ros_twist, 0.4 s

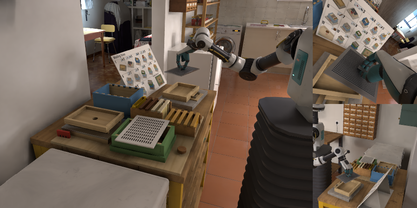R 499 -516 183, 0 -1 -100, 87 -50 1, 6, tips 16 35 124, 23 57 126, 6 56 125, -10 43 56, -22 41 51. Base. Camera 441 858 572, 14 -90 -42, -99 -16 1

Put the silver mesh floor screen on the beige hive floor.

twist: {linear: {x: 0.000, y: 0.016, z: -0.060}, angular: {x: -0.01, y: 0.00, z: 0.12}}
gripper: {position: 0.000}
thumb: {thumb_x: 0.000, thumb_y: 0.000, thumb_z: 0.000}
index: {index_x: 0.000, index_y: 0.000, index_z: 0.000}
middle: {middle_x: 0.000, middle_y: 0.000, middle_z: 0.000}
ring: {ring_x: 0.000, ring_y: 0.000, ring_z: 0.000}
little: {little_x: 0.000, little_y: 0.000, little_z: 0.000}
cmd_vel: {linear: {x: 0.000, y: 0.000}, angular: {z: 0.000}}
